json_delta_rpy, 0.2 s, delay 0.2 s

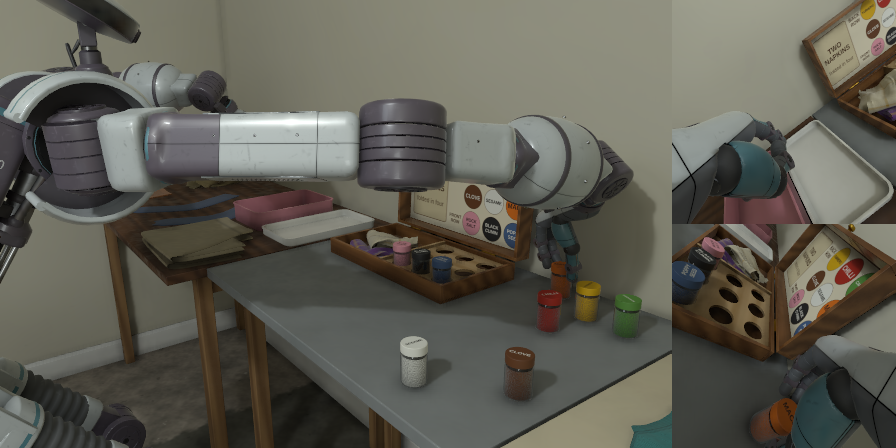R 881 -518 68, 16 -6 -99, 44 90 2, 57, tips 21 19 153, 30 97 155, 6 97 155. L 646 277 207, 8 -1 -100, -98 17 -8, 0, tips 44 -96 117, 41 -136 150, 8 -50 80. Base. Camera -131 -1148 497, 56 78 -28, 81 -59 -4

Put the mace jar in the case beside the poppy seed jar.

{"right": {"grip": 0.27, "thumb": {"thumb_x": 0.1, "thumb_y": 6.5, "thumb_z": 0.1}, "index": {"index_x": 0.0, "index_y": -4.5, "index_z": 0.0}, "middle": {"middle_x": 0.0, "middle_y": -4.4, "middle_z": 0.0}}}
